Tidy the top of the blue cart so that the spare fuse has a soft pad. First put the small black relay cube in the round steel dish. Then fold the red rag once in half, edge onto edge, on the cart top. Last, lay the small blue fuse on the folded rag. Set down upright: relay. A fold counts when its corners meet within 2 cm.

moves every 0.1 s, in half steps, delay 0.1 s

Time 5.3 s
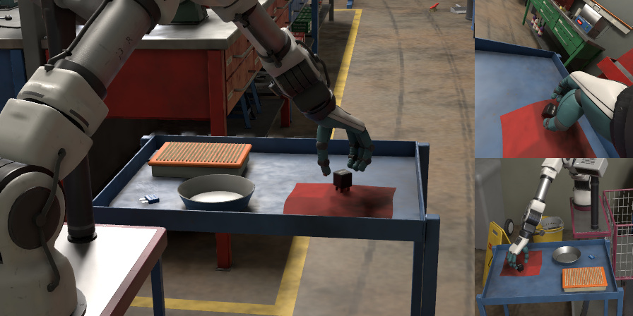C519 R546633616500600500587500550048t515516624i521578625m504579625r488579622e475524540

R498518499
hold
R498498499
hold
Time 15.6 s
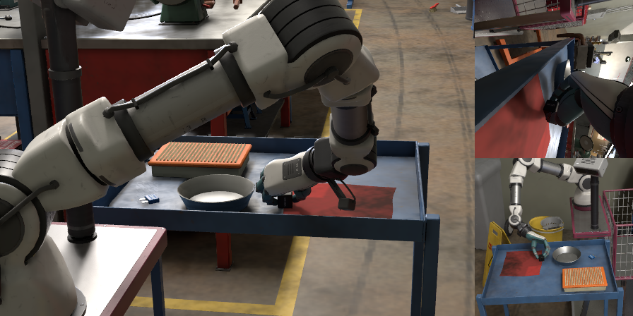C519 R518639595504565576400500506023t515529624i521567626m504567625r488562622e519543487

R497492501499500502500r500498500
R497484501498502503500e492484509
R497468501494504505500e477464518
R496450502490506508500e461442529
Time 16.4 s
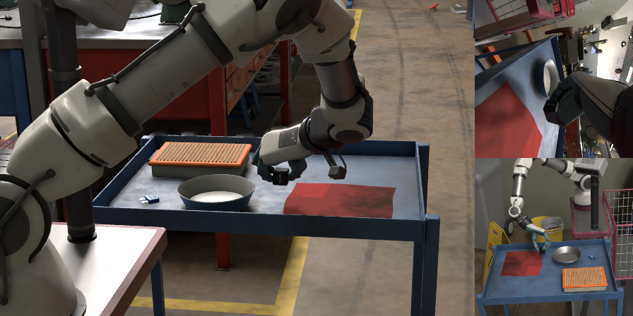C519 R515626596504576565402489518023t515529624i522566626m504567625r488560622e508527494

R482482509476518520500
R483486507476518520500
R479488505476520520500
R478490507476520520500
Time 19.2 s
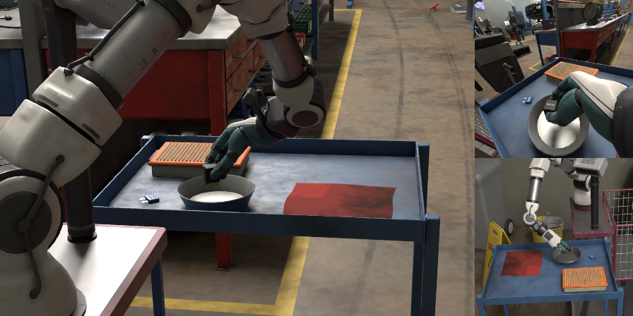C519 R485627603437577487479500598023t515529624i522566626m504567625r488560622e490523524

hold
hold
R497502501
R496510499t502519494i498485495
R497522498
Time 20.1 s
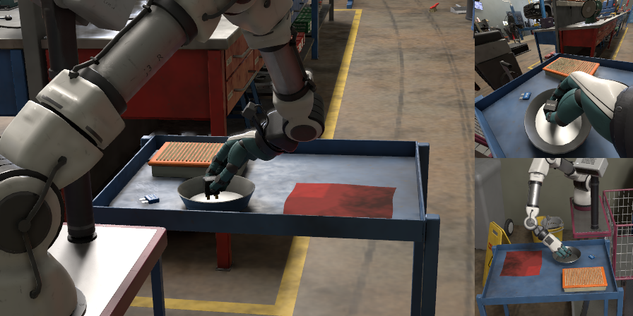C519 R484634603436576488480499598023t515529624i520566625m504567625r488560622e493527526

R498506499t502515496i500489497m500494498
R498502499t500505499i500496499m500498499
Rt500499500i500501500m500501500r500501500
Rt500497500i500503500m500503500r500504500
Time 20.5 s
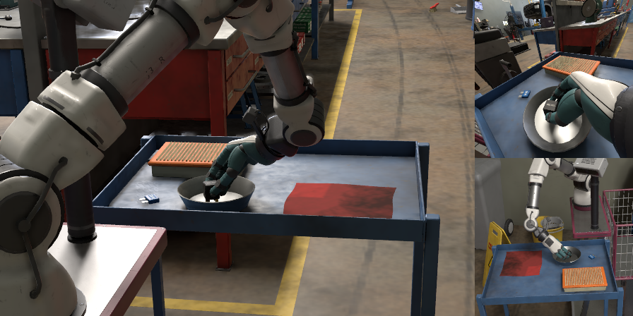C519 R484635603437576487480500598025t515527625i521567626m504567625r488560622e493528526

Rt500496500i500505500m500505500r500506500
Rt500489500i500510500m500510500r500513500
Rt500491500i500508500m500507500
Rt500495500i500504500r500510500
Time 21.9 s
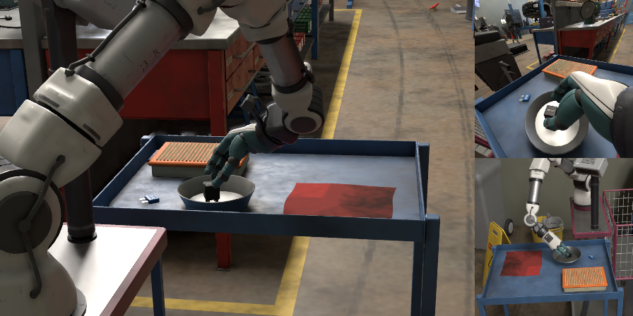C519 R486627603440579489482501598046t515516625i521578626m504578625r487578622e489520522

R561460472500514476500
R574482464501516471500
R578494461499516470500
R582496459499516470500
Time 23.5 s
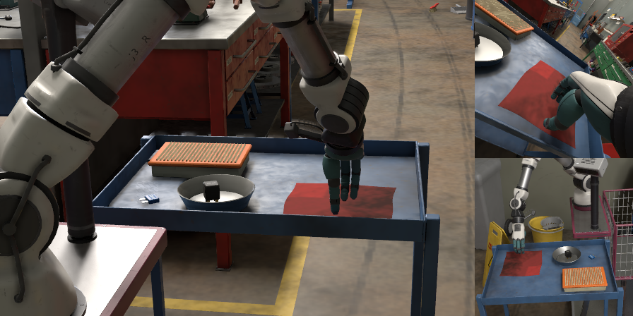C519 R540636578499600501521499598047t515516625i521578626m504578625r487578622e494515502

R498508499
hold
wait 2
R497500501
R497504501
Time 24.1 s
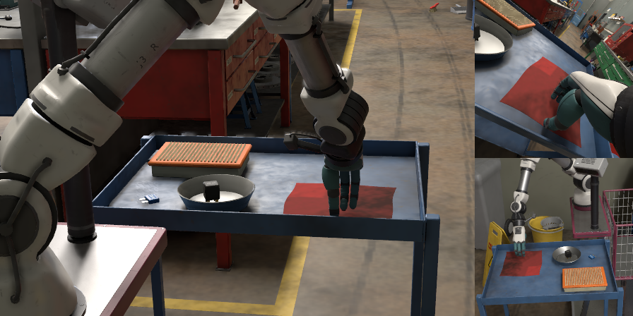C519 R540638578499600501521499598047t515516625i521578626m504578625r487578622e496516501

R498508499
R500508500
R499506502
R497506501
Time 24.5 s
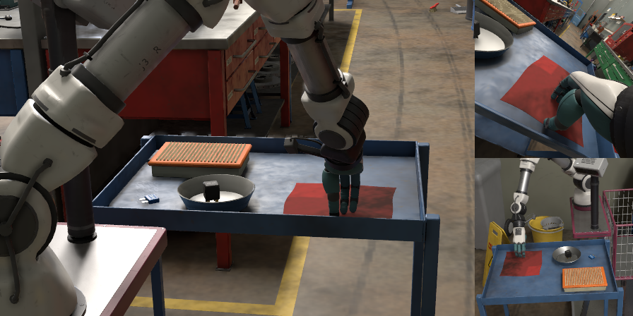C519 R540640578499600501521499598047t515516625i521578626m504578625r487578622e497517501

R497508501
R498508499
Rt501500500
hold
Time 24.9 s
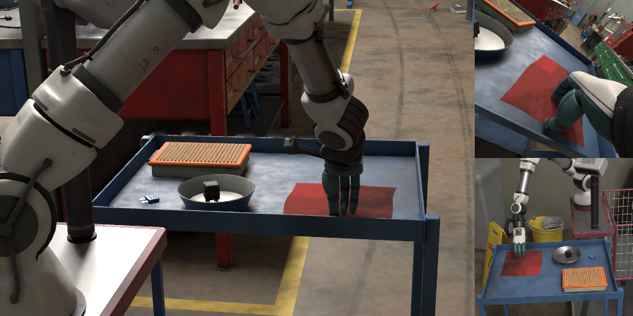C519 R540641578499600500521500598047t515516624i521578626m504578625r487578622e497517502

hold
Rt501505500i500495500m500495500r500495500
hold
Ri500494500m500495500r500495500
R497508501i500494500m500495500r500495500
Ri500494500m500495500r500495500
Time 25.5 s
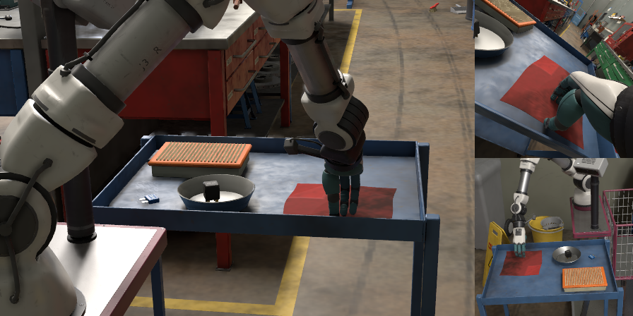C519 R540641578499600501521500598041t515517624i521573626m504572625r488572622e497517502

Rt501500500i500494500m500495500r500495500
Ri500494500m500495500r500494500
Ri500493499m500495500r500494500
Ri500493499m500495500r500494500
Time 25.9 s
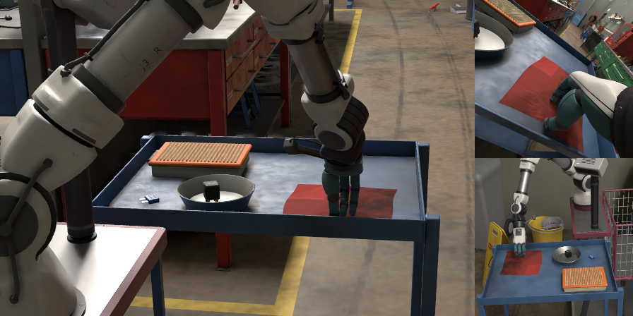C519 R540641578500600501521499598035t515516624i521568626m504566625r488565622e497518501

Rt500501500i500494499m500495500r500494500
Ri500495500m500495500r500494500
Ri500495500m500495500r500494500
Ri500499500m500495500r500494500
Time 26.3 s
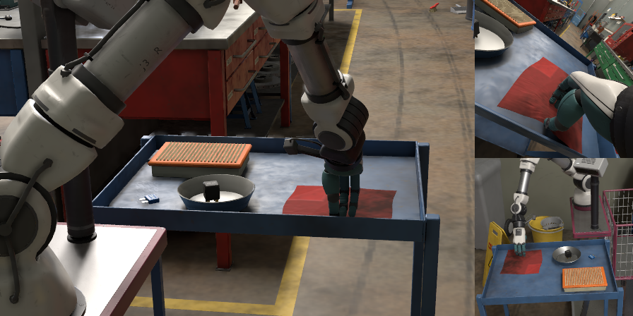C519 R540641578500600501521499598031t514516624i521564626m504559625r487558622e497518501

Rm500495500r500494500
Rm500495500r500494500
Rm500495500r500494499
Rm500495500
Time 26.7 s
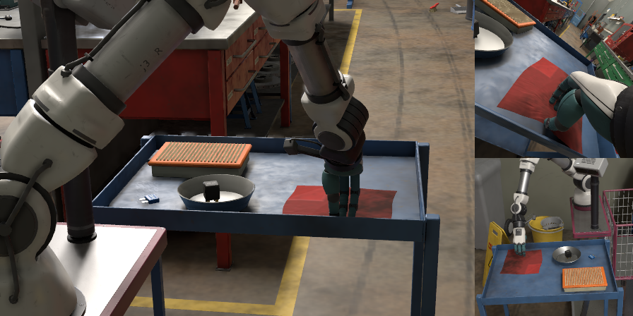C519 R540641578500600501521499598028t514516624i521564626m504554625r487550622e497518501

Rt501509500i500496499m500499499r500503500
Rt502521497i500490497m500496498
Rt503531493i500484495m500493496r500503500
Rt503531491i500484494m501491496r500499500
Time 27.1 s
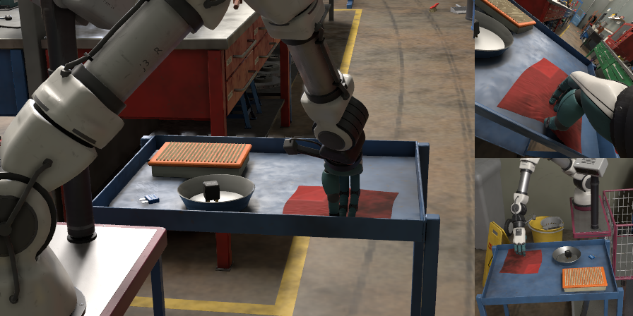C519 R540641578500600501521500598016t515523624i521557624m504552625r487551622e497517501

Rt502522493i499489496m501491497r500497500
Rt501518494i499491497m501492498r500496500
Rt501519493i499490496m500492497
Rt501520492i499488496m500491497
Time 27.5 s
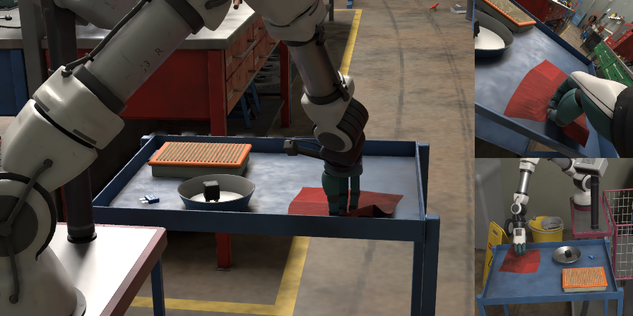C519 R540641578500600501521499598000t517535622i520551623m505547624r487548622e498518501

Rt501521492
Rt501522492i500487495
Rt501523491i501486495
Rt501524491
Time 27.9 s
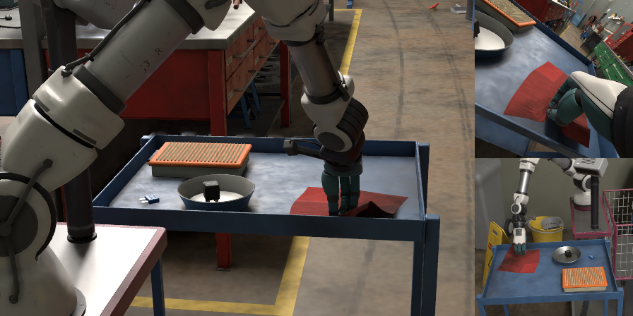C519 R540641578500600501521499598000t517534623i520550624m503545624r487547622e498518501

Ri498485494
Ri497486494
Rt500526490
hold
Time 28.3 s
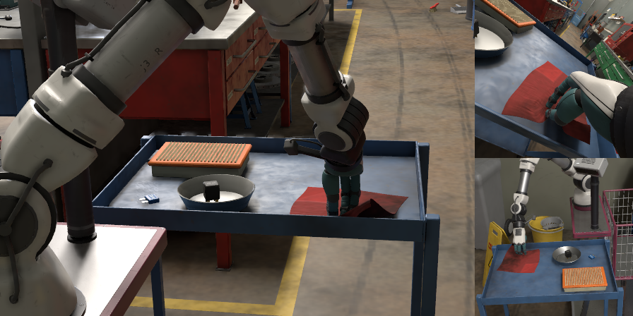C519 R540641578499600501521499598000t518533623i523548625m503546625r487547622e497518501

Rt501527489i497486493
R499498502
R499494502
R499488502498502499500i498485493
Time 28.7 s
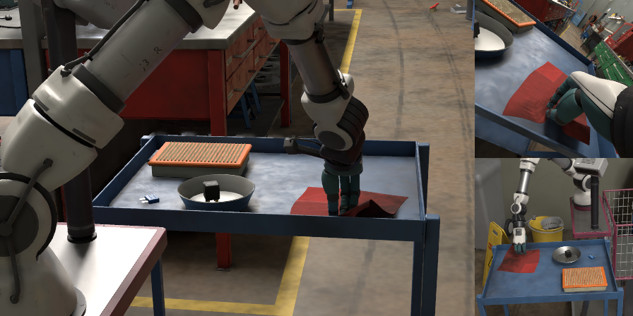C519 R540640578499600501521499598000t517533624i522549625m503546625r487547622e497517502

R501466503496504499500
R500444510493504500500
R505440525486506503500
R511446537479508505500
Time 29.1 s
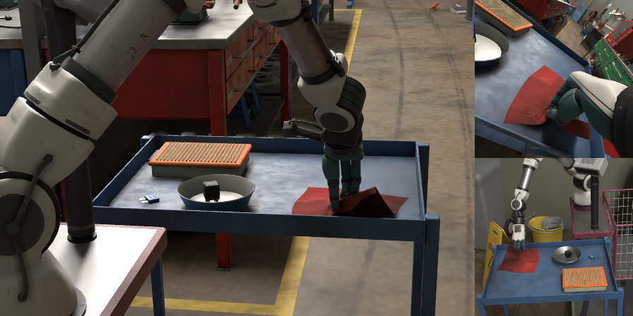C519 R540632580498600495524505597000t516534623i519549625m503545625r487547622e486512511

R516466550473508508500
R520486555467508509500
R521500561464508509500
R521504561464508509500
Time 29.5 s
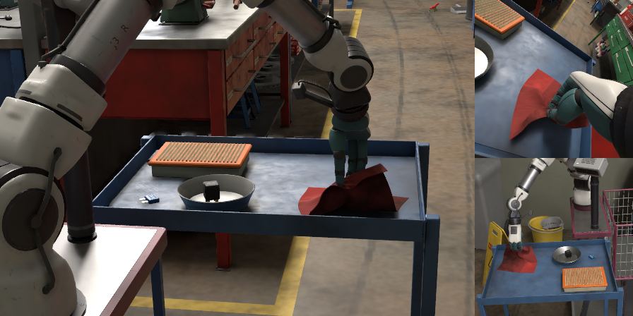C519 R545628591491596473529528592000t516535623i519550625m503545625r487547622e476520535

R520506555467506509500
R517506549473506508500
R513504534482504505500e523562533
R506500519489502502500e522536510
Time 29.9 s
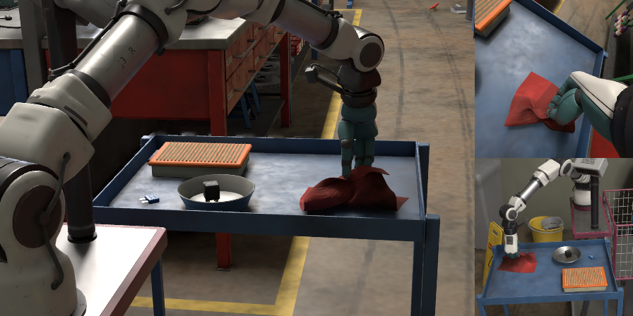C519 R548629601484588455530548582000t516535623i518550625m503546625r487547622e479537548

R503496507
hold
R498496499
hold
hold
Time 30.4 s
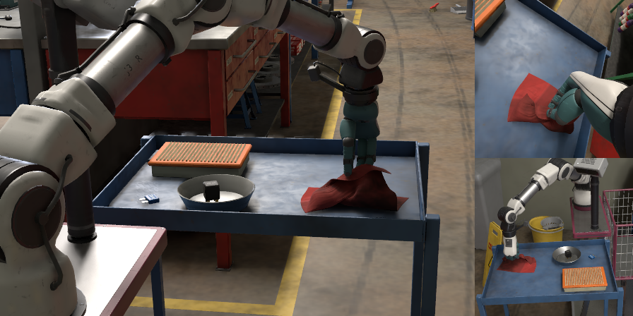C519 R549629602483587453530550581000t516535623i518550625m503546625r487547622e480539549

R497496501
hold
R498496503
R499492509
R501488520e500524514
R504484532e500538524
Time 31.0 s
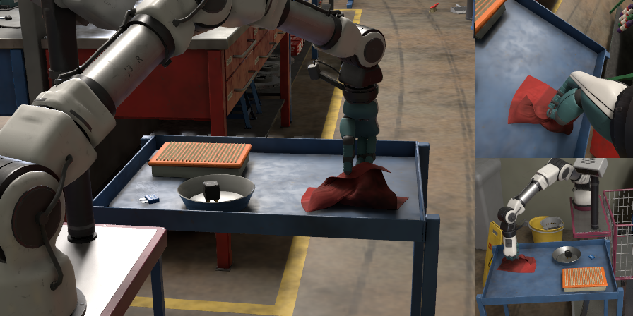C519 R549628604483587453530550581000t516535623i518550625m503546625r487547622e480541550

R505482538499500502500e503544524
R504484529e506538516
R501490516e503522509
R500492507
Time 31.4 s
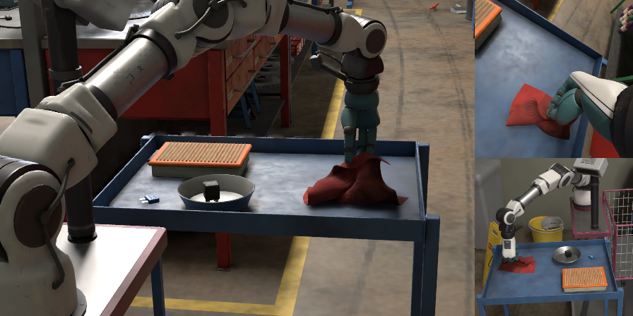C519 R550626611483586453530550581000t516535623i518550625m503546625r487547622e480548554

hold
hold
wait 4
R499496497
hold
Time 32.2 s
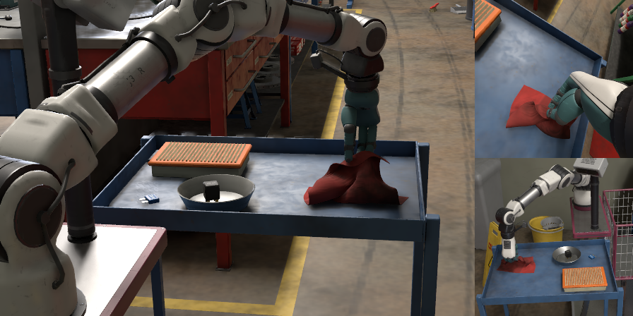C519 R550625611482586453530550581000t516535623i518550625m503546625r487547622e481549554

hold
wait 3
R496494502502502501500
R494488505504504505500
R493482510505508511500e510518502
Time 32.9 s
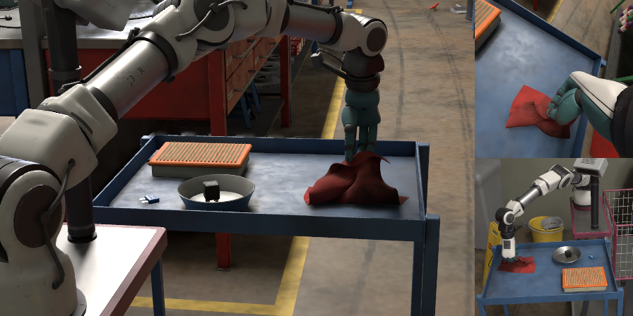C519 R550625611481587454530550581000t516535623i518550625m503546625r487547622e481549554

R493480514505510513500e514528505
R493482514506508512500e512526504
R494486508504506508500
hold
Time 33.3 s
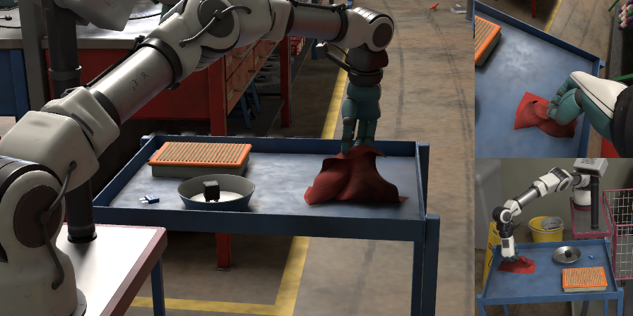C519 R549622614471586458531550581000t516535623i518550625m503546625r487547622e483553555

R497496501501500503500
hold
R497496498500500500500
hold
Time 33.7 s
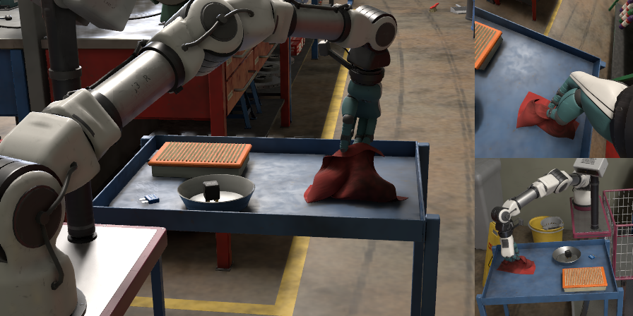C519 R549622615470586459530550581000t516535623i518550625m503546625r487547622e484554554

hold
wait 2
R496498499
R491502499
R483506500
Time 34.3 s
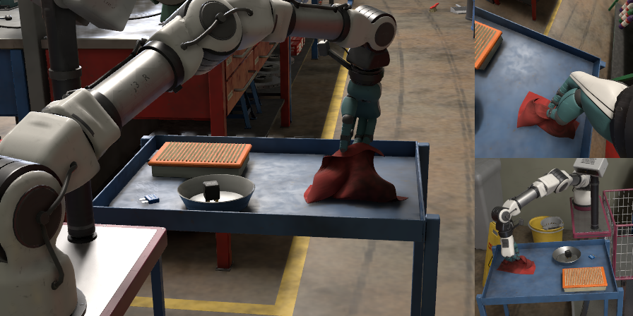C519 R548622615470586459530550581000t516535623i518550625m503546625r487547622e483553555

R480508501
R482506502
R487504498
hold
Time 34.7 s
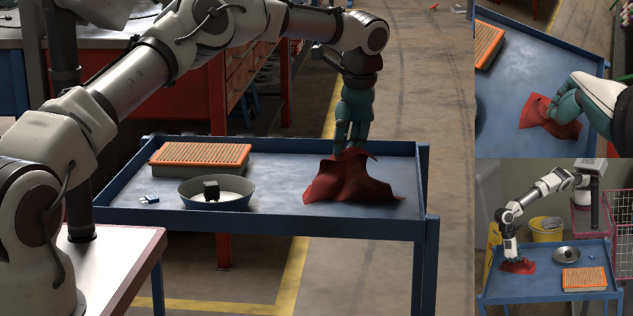C519 R545624615470586459530550581000t516535623i518550625m503546625r487547622e480551556

hold
hold
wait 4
Re509500494
Re516494487
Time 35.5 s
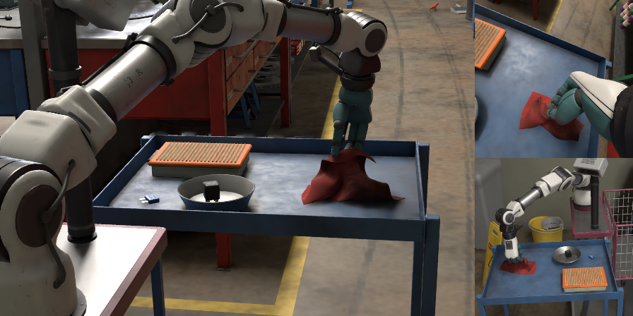C519 R545624615470586458530550581000t516535623i518550625m503546625r487547622e480551556

Re521490480
Re527486475
R498498496e529480469
R498498492
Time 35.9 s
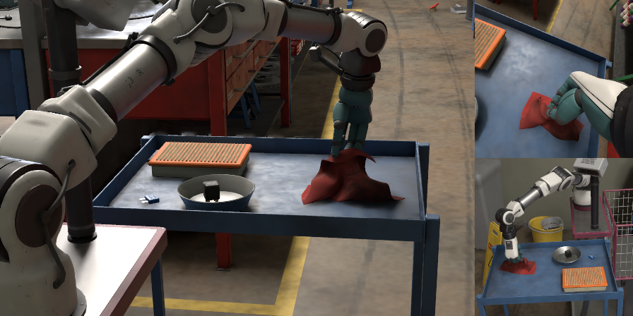C519 R544625615470586458530550581000t516535623i518550625m503546625r487547622e482549554

R503494482501500496500
R499504473497500493500
R502506462498502492500
R501510460500502490500
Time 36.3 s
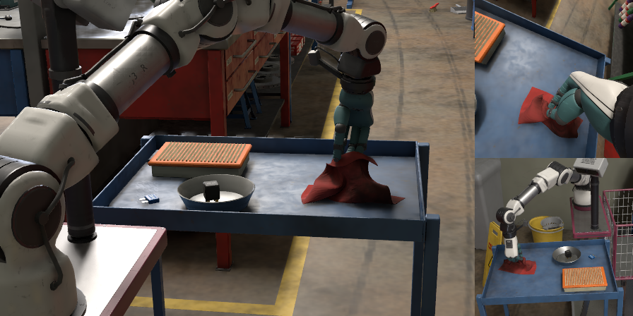C519 R545626610473587458533549581000t516535623i518550625m503546625r487547622e481543551

R498496499500500500500
hold
hold
hold
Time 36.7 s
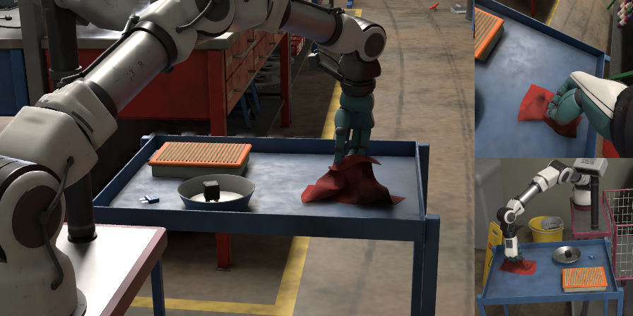C519 R545626610473587458533550581000t516535623i518550625m503546625r487547622e481543551

hold
hold
hold
hold
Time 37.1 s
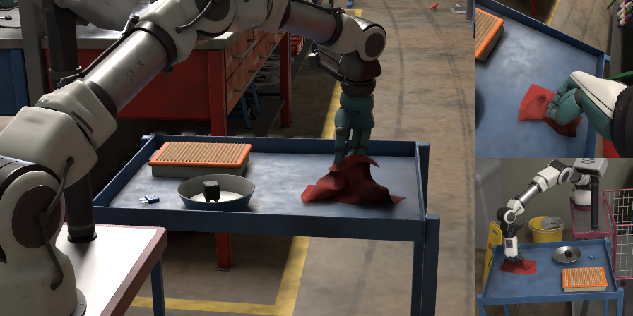C519 R545626610473587458533550581000t516535623i518550625m503546625r487547622e481543551

hold
hold
hold
hold
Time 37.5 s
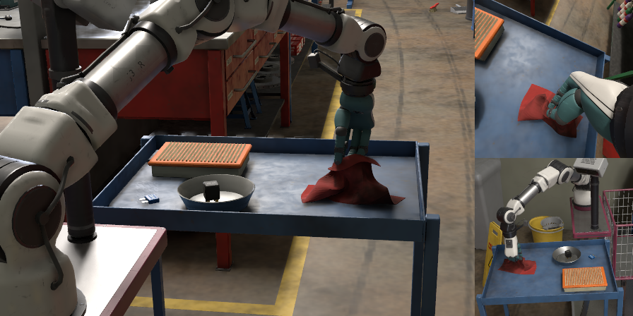C519 R545626610473587458533550581000t516535623i518550625m503546625r487547622e481543551

hold
hold
R497498493504498498500
R497500486509498494500
R498502479515496489500
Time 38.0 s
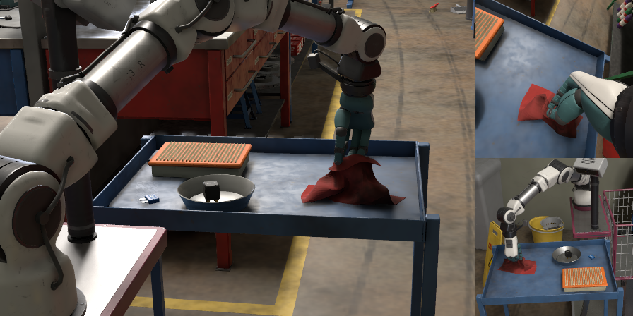C519 R545626609474588459533548582000t516535623i518550625m503546625r487547622e480540550

R498506472517496485500
R498512467513498485500
R500516468506502487500
R500514476501502491500
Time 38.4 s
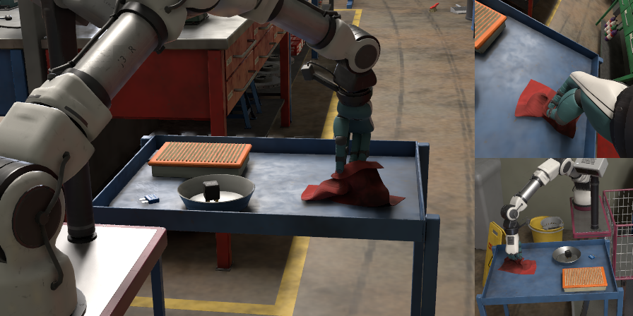C519 R546629604483593468535536586000t516535623i518550625m503546625r487547622e476531545

R499510484502502494500
R497502493
hold
hold
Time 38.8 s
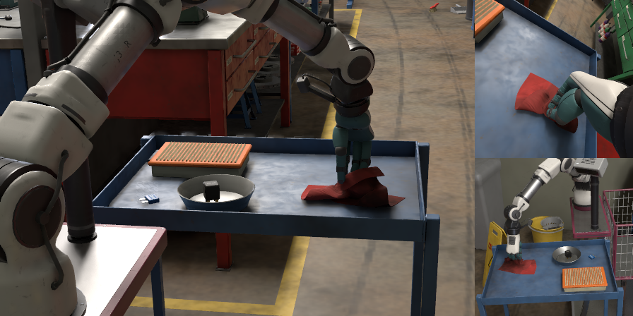C519 R546632601486594469537534586000t516535623i518550625m503545625r487547622e475529545

hold
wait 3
R498502496
R497506493497500501500
R497514491496502502500
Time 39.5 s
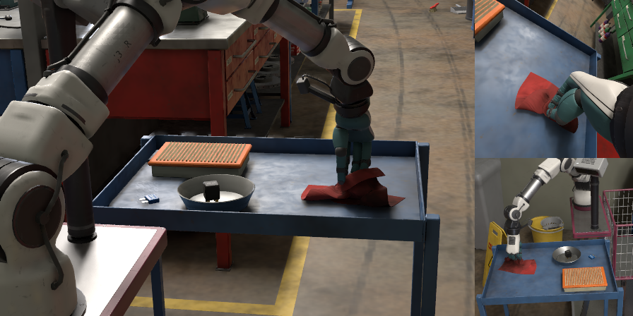C519 R546633600486594468537535586000t516535623i518550625m503545625r487547622e475530545

R497518491496502502500
R497516491496502502500
R495510494
R495504497498500499500
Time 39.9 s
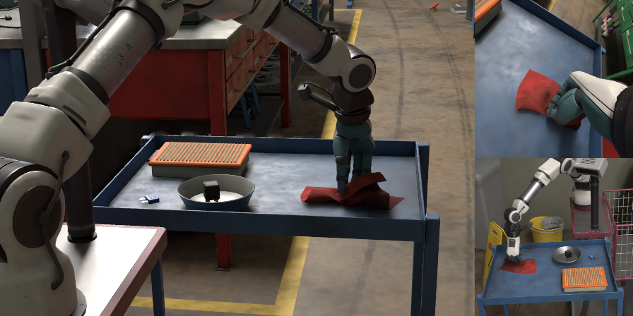C519 R546636599484593466538537585000t516535623i518550625m503545625r487547622e476532546

hold
hold
R498498499
hold
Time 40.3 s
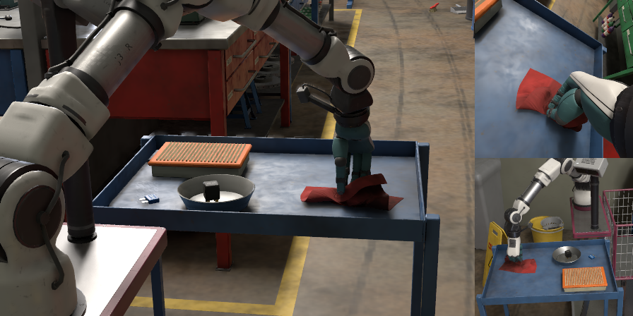C519 R546636599485593466538538584000t516535623i518550625m503545625r487547622e476532547

hold
hold
hold
R497492498503502499500
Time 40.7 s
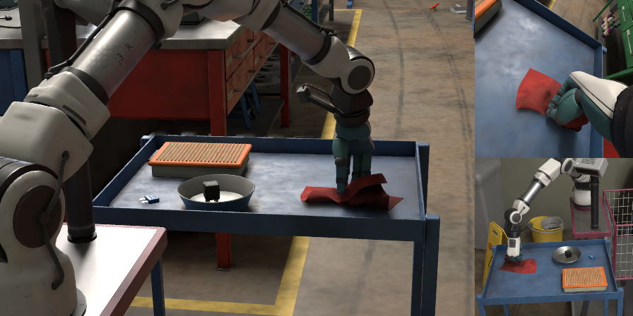C519 R546636599485593466538538584000t516535623i518550625m503545625r487547622e476532547

R498484496504506498500
R497474491508514496500
R495470487513520495500
R495474482516524491500
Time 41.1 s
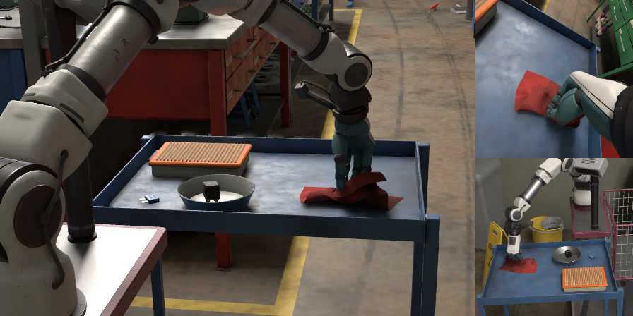C519 R545632597484595473547531583000t516535623i518550625m503545625r487547622e473526544

R496486481514524490500
R495494482510520492500
R496496485506514495500
hold
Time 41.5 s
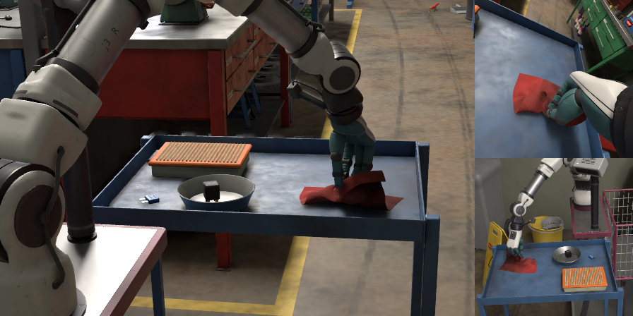C519 R545631594486598483560522577000t516535623i518550625m503545625r487547622e470521540

R498498496501502498500
hold
hold
hold
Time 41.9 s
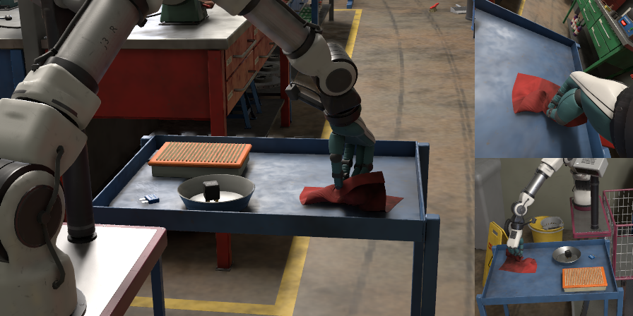C519 R545631594487598483561521577000t516535623i518550625m503545625r487547622e470520540

hold
R497496501
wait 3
R497498501
R496506499499502502500
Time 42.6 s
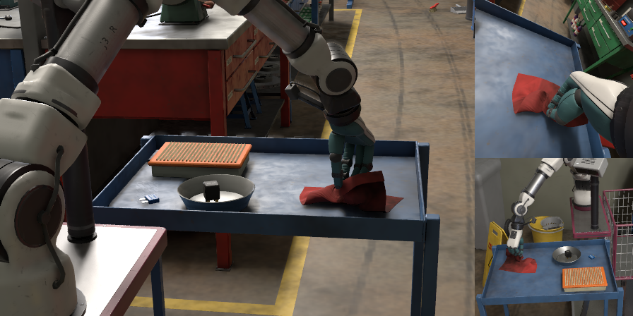C519 R545631594487598483561521577000t516535623i518550625m503545625r487547622e469520540

R492514497498506503500
R492516494495506504500
R491516496495506504500e502510508
R494508498
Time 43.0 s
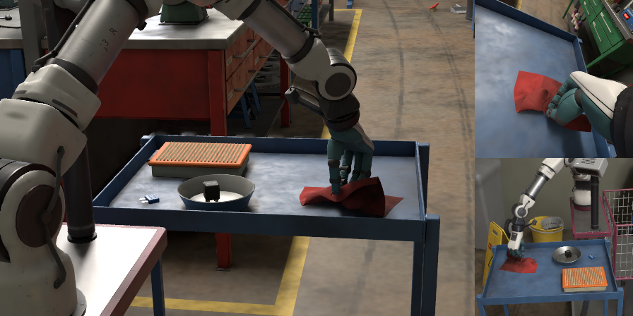C519 R543635594483597481563525573000t517535623i518550625m503545625r487547622e469522543

hold
hold
hold
hold
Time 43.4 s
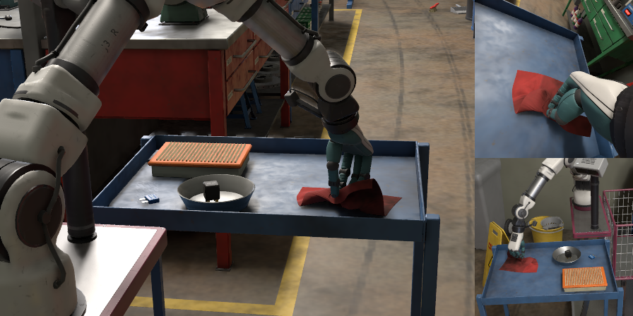C519 R543635593483597481563526573000t517535623i518550625m503545625r487547622e470522542

hold
R498498499
Re511498491
Re517494483
R498498499499500502500
R499500502494498505500
